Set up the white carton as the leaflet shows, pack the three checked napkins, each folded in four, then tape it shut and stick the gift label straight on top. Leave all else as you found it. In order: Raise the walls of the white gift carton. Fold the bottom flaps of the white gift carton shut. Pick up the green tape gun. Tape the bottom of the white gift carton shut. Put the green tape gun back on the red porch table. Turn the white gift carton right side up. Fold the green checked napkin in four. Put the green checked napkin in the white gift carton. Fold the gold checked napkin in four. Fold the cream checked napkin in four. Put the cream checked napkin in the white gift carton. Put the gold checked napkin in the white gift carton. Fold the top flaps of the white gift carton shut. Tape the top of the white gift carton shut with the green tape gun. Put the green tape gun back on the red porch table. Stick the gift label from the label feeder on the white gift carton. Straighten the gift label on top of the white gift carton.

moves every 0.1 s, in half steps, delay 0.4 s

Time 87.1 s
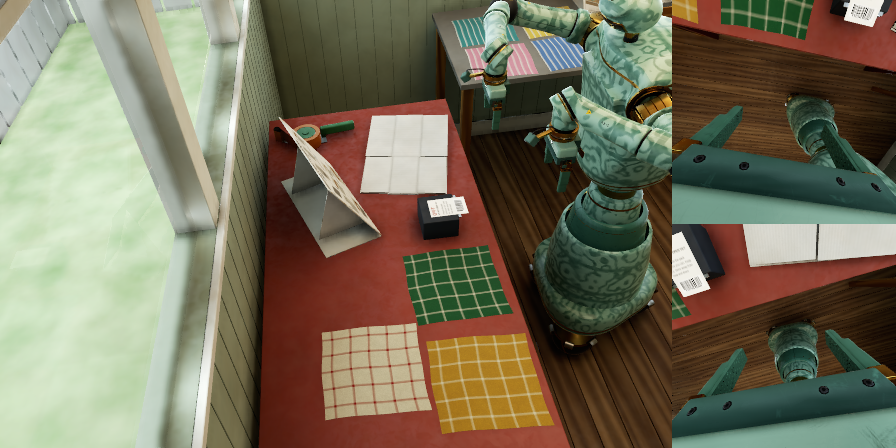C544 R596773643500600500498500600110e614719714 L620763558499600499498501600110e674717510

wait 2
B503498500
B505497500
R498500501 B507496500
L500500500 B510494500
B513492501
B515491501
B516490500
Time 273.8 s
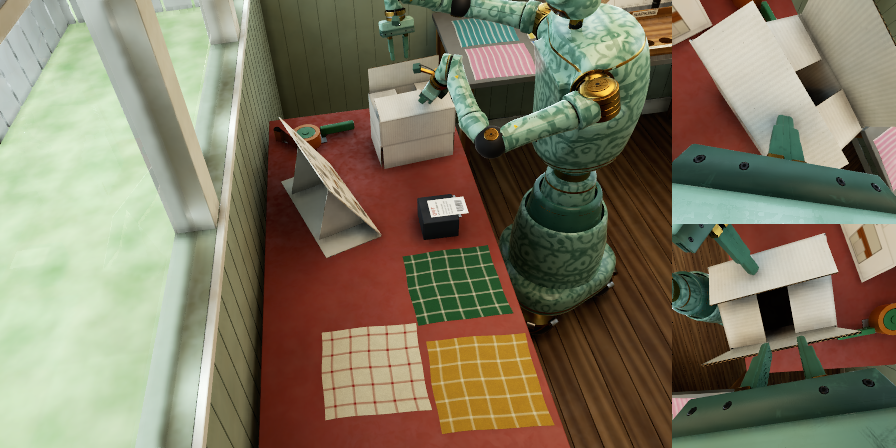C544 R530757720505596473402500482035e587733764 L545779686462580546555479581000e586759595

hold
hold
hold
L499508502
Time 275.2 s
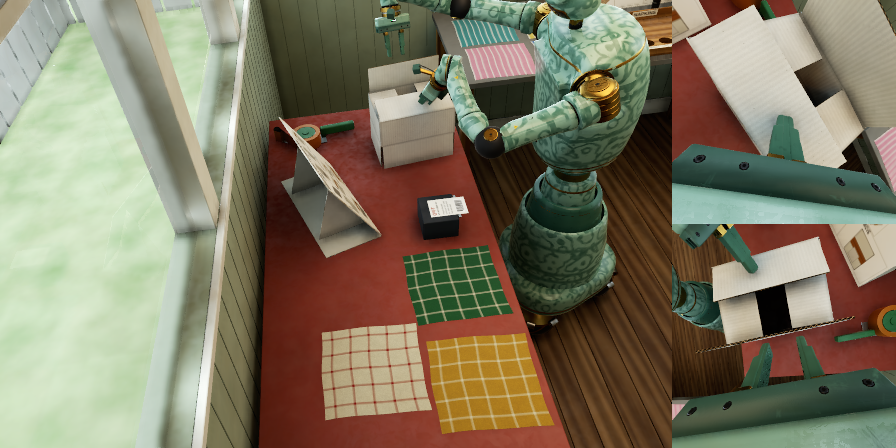C544 R528758725507593464402500482032e588736765 L545780687462580546555479581000e586759596

R500510500 L499512504
R499510502498500501500 L499512504
R500512500
R501512498 L499510502
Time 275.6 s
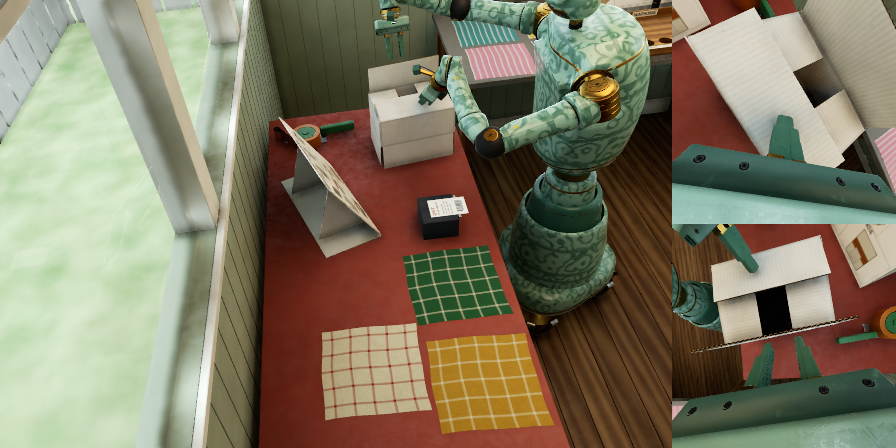C544 R528760726508592462402500481029e588738766 L545781687462580546555479581000e586760596

R501510498 L499512502
R501510498
R499510498 L499512502
R499510496
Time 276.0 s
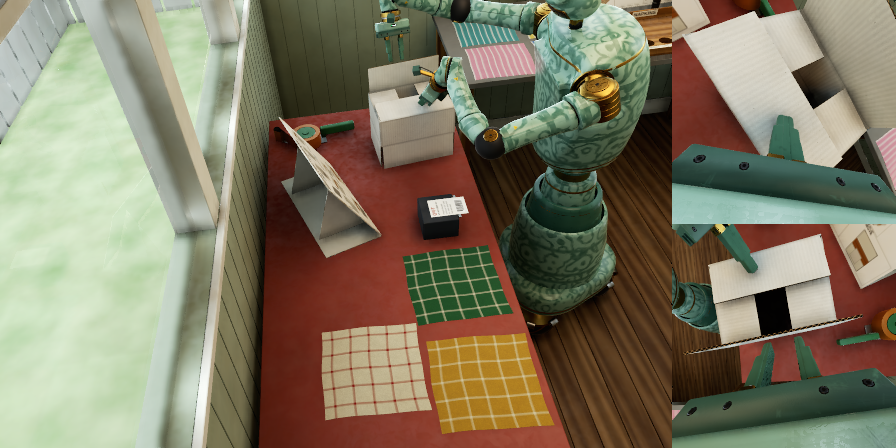C544 R528763726507591460402499481029e588740767 L545782687462580546555480581000e586760596

R501510496 L499512502
R501510498
R501512498 L501512502
R501508498
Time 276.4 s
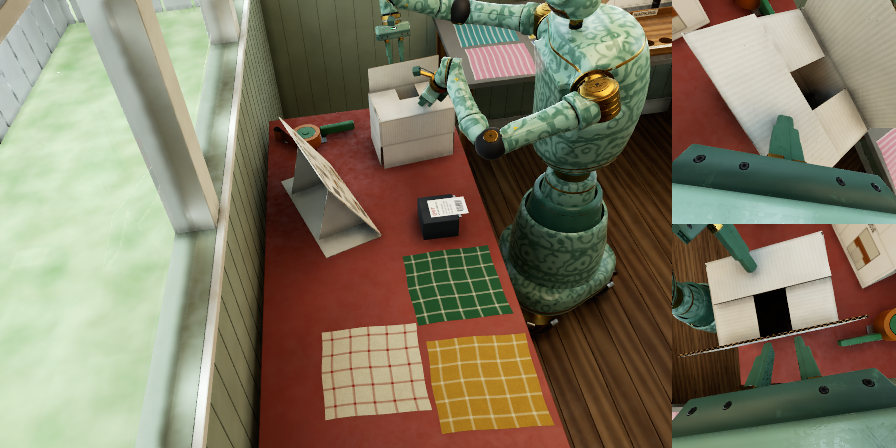C544 R528765725507591460402499481029e588742767 L545782687462580546555480581000e586761596

hold
hold
R500500500
R501500496
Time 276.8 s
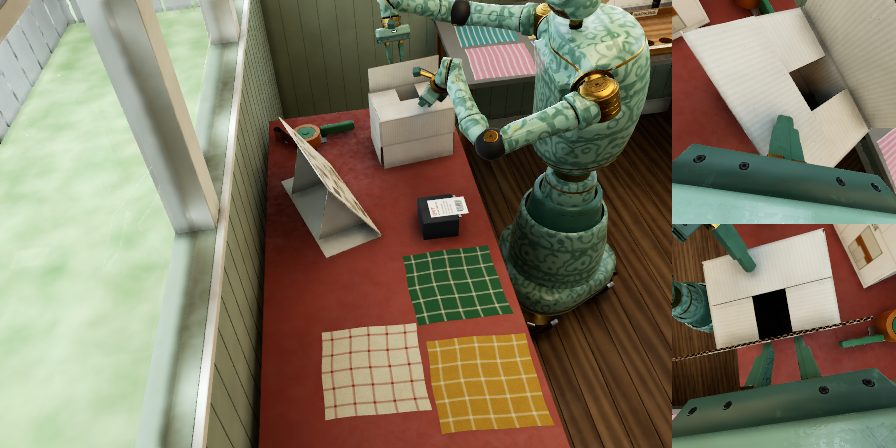C544 R529767724507591460402499481029e589744767 L545783687462580546555480581000e586761596

R501500490499500498500
R501500488
R501498488
R503498488
R503500488
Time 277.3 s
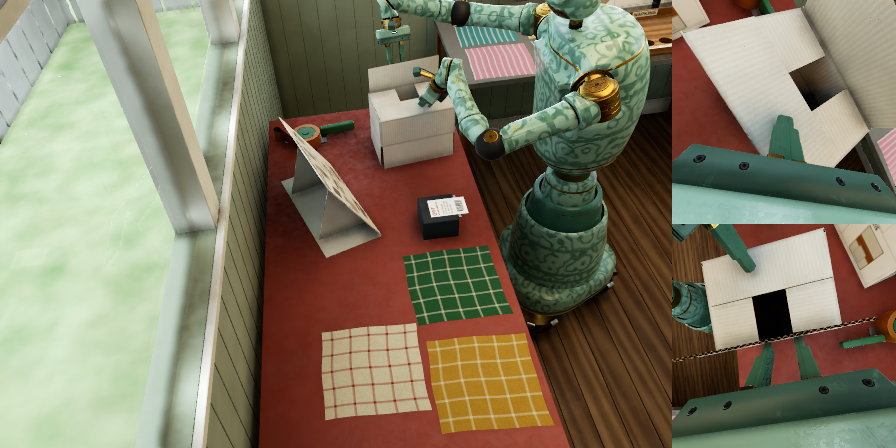C544 R529768724507591460402500481029e589744767 L545783687462580546555480581000e586761596

R501502488
R502502486
R504502487
R504504487
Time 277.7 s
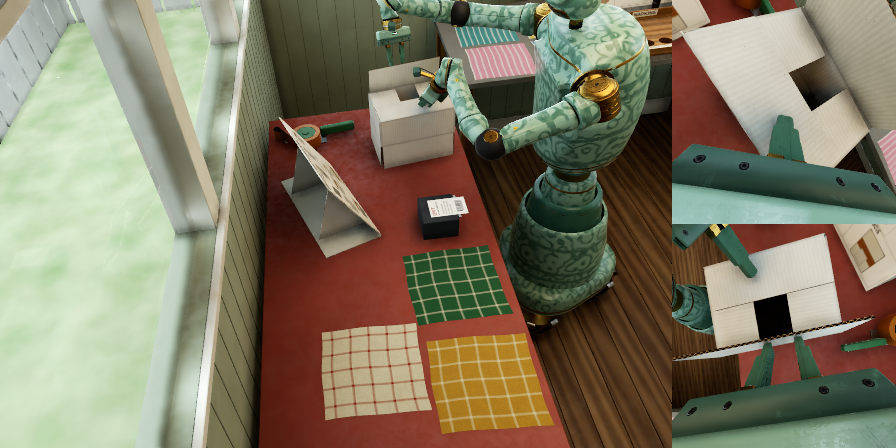C544 R529767721508591460402500481029e588744766 L545783687462580546555480581000e586761596

R502504486
R502502486
R502504486
R502506486
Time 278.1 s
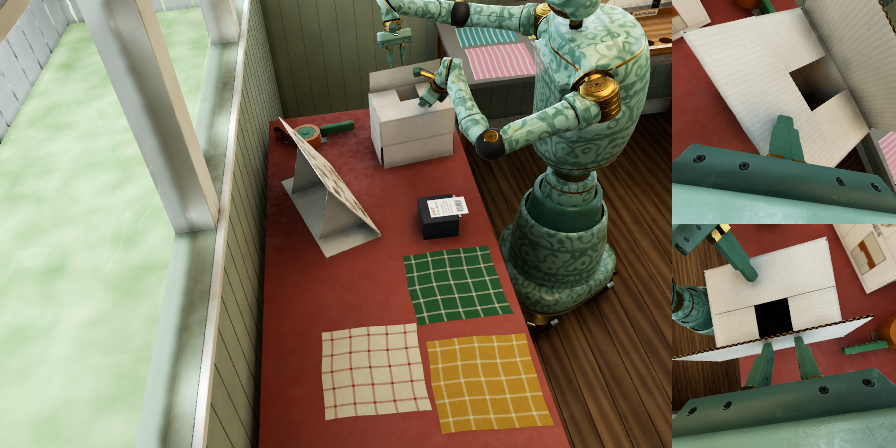C544 R530768719508591460402500481029e588744766 L545783687462580546555480581000e586761596

R502506486
R504506487
R504506487
R504506487
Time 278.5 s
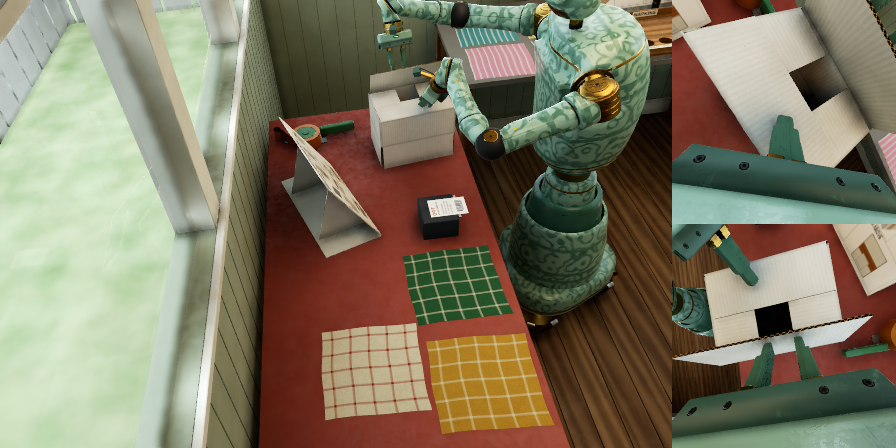C544 R530768717508591460402500481029e588744765 L545783687462580545555480581000e586761596

R504506487
R504506485
R504508487
R501508488
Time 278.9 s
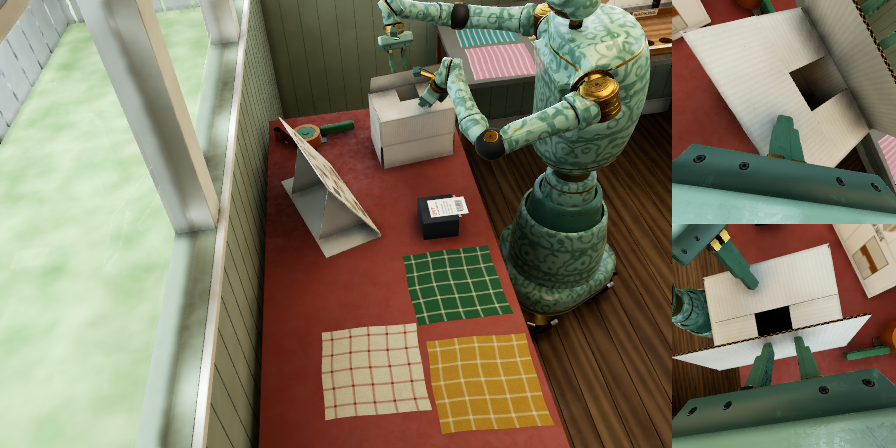C544 R530769714508591460402500481029e587745764 L545783687462580545555480581000e586761596

R501508488
R501510488
R501510488
R501510490
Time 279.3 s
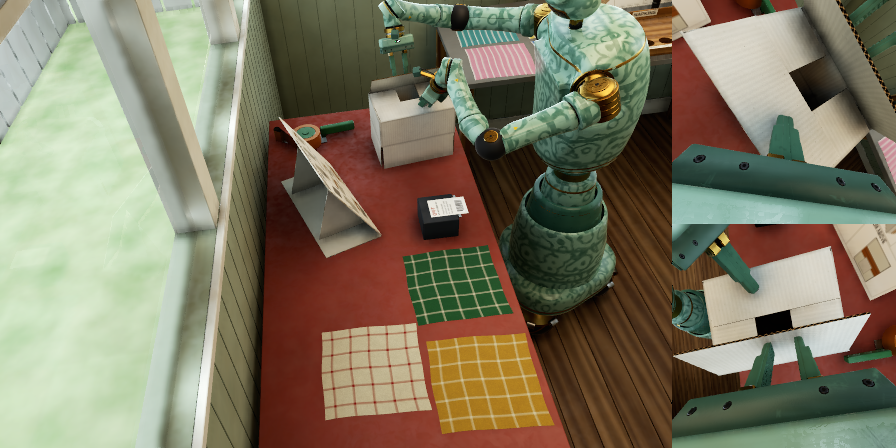C544 R531770712508591460402500481029e587746764 L545783687462580545555480581000e586761596

R501510490
R503510488
R503512490
R501512490
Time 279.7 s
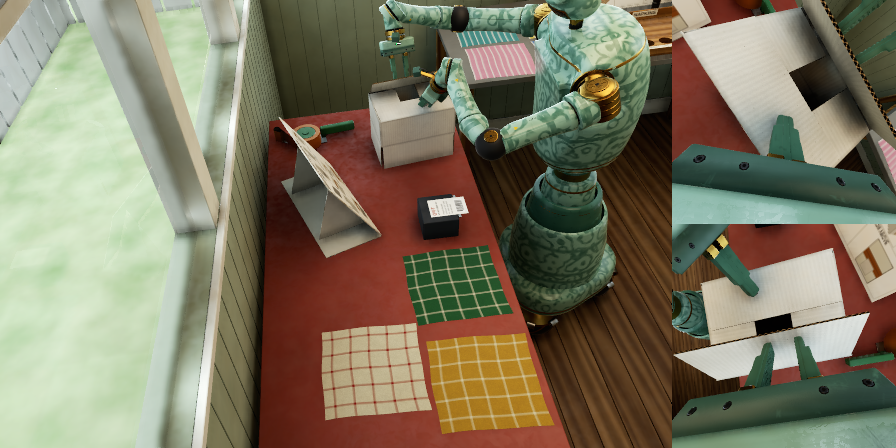C544 R531772710508591460402500481029e587747763 L545783687462580545555480581000e586761596

R501512490
R500512492
R500512492
R501514490
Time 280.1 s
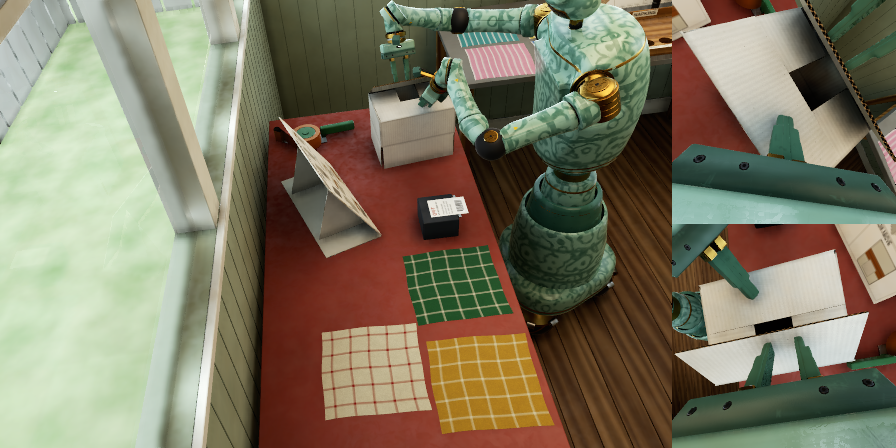C544 R532773708508591460402500481029e587748763 L545783687462580546555480581000e586761596

R501514490
R502512492
R502512494
R500514494
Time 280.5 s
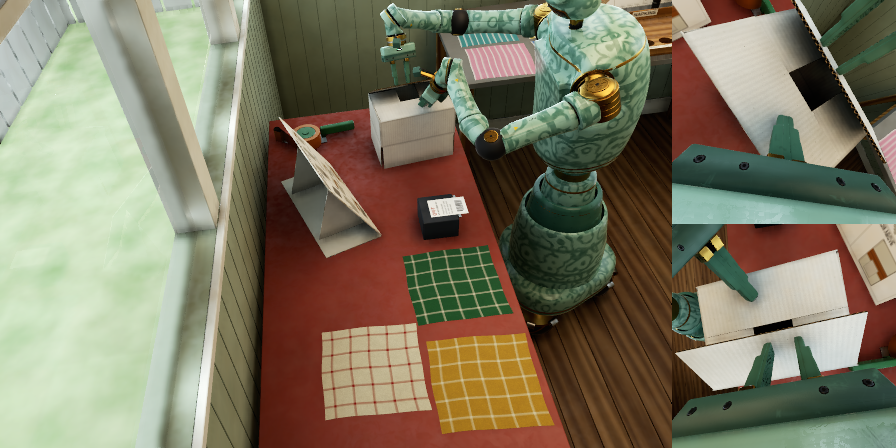C544 R532775707508591460402500481030e587750762 L545783687462580545555480581000e586761596

R500514494
R502514494
R502516494
R500516494
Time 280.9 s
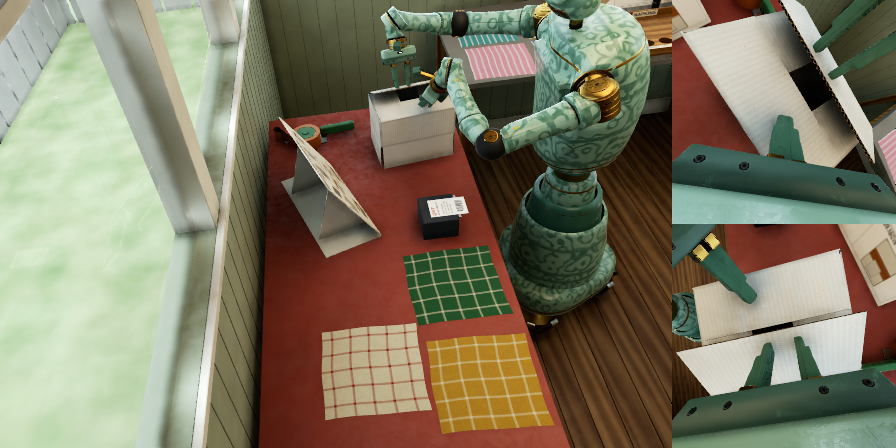C544 R532777705508591460402500481029e587751762 L545783687462580546555480581000e586761596

R499516496
R501516496
R501516498500500500500
R501516498
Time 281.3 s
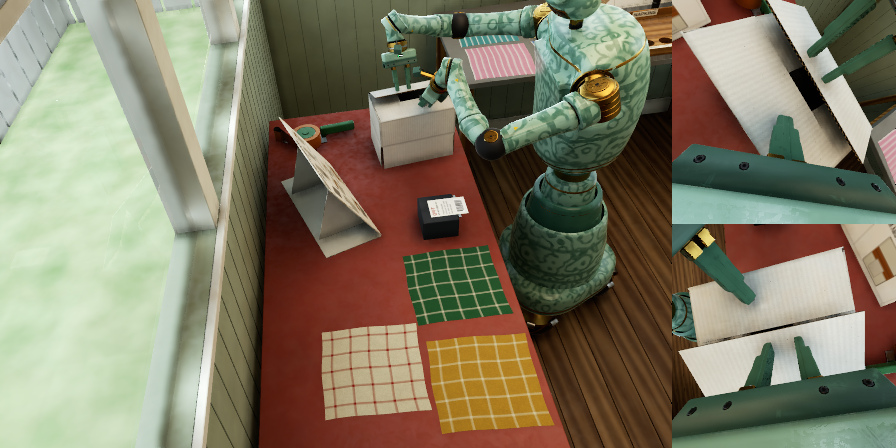C544 R532780704508591460402500481029e587753761 L545783687462580546555480581000e586761596

R501514498
hold
hold
hold
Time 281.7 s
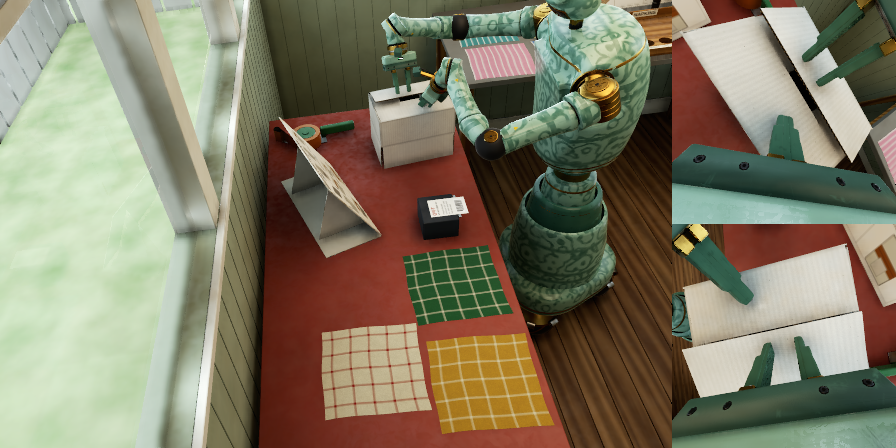C544 R533782704508591460402500481029e587754761 L545783687462580546555480581000e586761596

R501508498
R501512498
R498514499
R498514499
R500512500
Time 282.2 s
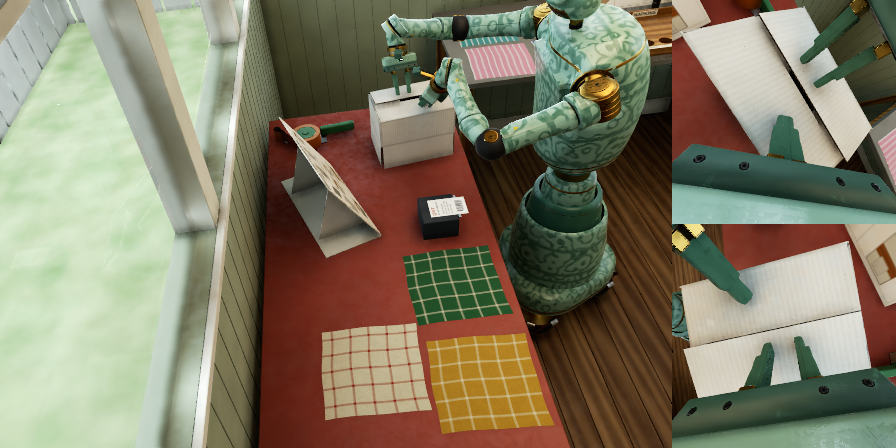C544 R533783704508591460402500481029e587755761 L545783687462580546555480581000e586761596

R499500502 L498500501500500500500
hold
R500502500
hold
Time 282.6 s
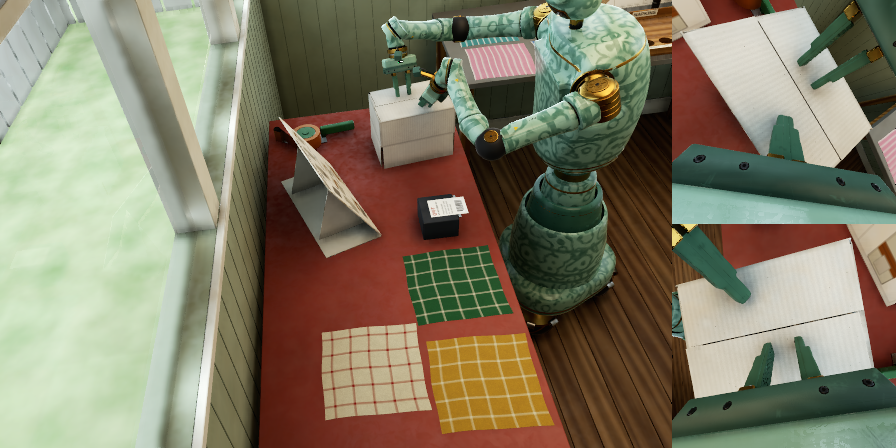C544 R533784704508591460402500481030e587756761 L545783687462580546555480581000e586761596

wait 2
L499504502500500500513
L503504505
L504504509498498499513
L507504512
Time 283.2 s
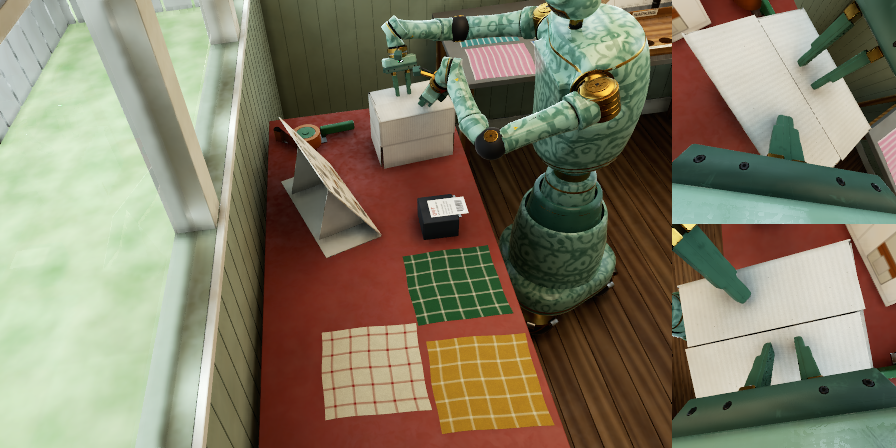C544 R532784704508591460402500481029e587756761 L545782687462580546555480581000e586761596

L507504512500498500512
L510504515500498500500
L509504513498500499513
L510502515500500500500
